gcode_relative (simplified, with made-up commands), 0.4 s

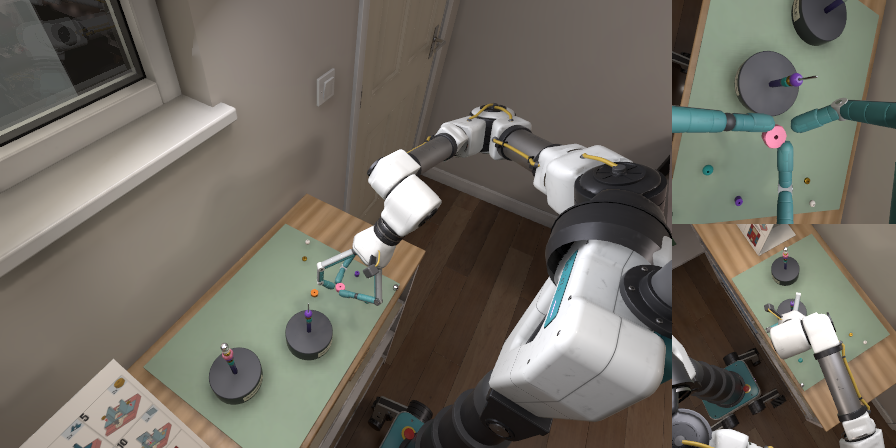R 393 -7 1032, 33 40 -86, 94 -23 25, 19, tips 0 -16 167, 12 7 166, -15 10 167. Camera 155 366 1763, 35 -56 -75, -82 -57 4

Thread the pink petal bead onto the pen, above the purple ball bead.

G91 G1 X21.1 Y29.6 Z-0.5 A0.0 B0.0 C0.0 S4.1
